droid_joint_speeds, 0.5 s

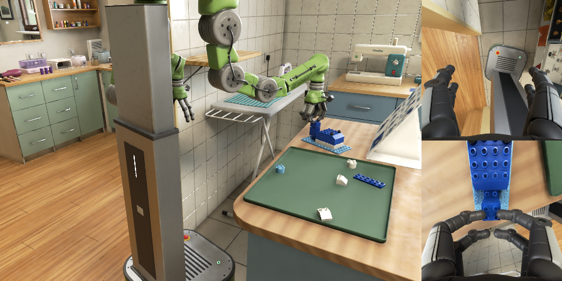R joints 14 9 47 52 126 140 -59, 553 -315 85, 0 0 -100, -99 15 0, 16, tips 18 -17 131, 18 16 131, -18 11 129, -18 -11 129. L joints 1 -53 25 143 115 153 -145, 193 200 78, 0 0 -100, 18 -98 0, 126, tips 18 74 147, 18 -74 147, -18 -74 147, -18 74 147. Torso joints 755. Base. Camera -705 -986 549, 63 68 -38, 73 -69 -1

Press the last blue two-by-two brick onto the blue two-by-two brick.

[-0.01, 0.00, -0.02, 0.01, 0.01, -0.02, 0.02, 0.99, 0.000, 0.008, -0.005, 0.000, -0.011, -0.007, 0.000, -0.009, -0.006, 0.000, 0.009, -0.006, 0.00, 0.00, 0.00, 0.00, 0.00, 0.00, 0.00, 0.00, 0.000, 0.000, 0.000, 0.000, 0.000, 0.000, 0.000, 0.000, 0.000, 0.000, 0.000, 0.000, 0.000, 0.000, 0.000, 0.000]
